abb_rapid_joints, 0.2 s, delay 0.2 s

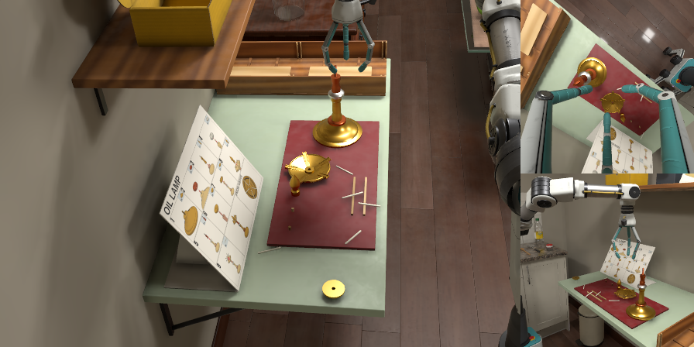R joints 8 118 -23 67 -60 87 56, 370 -714 1125, 1 -2 -100, -4 100 -2, 66, tips 0 -40 200, 34 20 199, -34 19 200. Torso joints 358. Base. Camera 384 891 2134, 12 -75 -65, -99 -8 -10
MoveAbsJ [8.3,117.9,-22.8,66.5,-59.6,86.7,56.2], vmax, fine, tool0;
g_MoveTo 65.9;
Set_thumb [0.0,-39.6,199.6];
Set_index [33.9,19.7,199.4];
Set_middle [-34.1,19.4,199.6];
Set_torso [357.6];
Set_base [0.0,0.0,0.0];

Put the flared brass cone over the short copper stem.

MoveAbsJ [21.8,121.8,-27.9,92.8,-61.2,84.1,66.9], vmax, fine, tool0;
g_MoveTo 66.2;
Set_thumb [0.0,-39.8,199.6];
Set_index [33.4,19.5,199.5];
Set_middle [-34.0,19.3,199.6];
Set_base [-0.1,0.1,0.0];
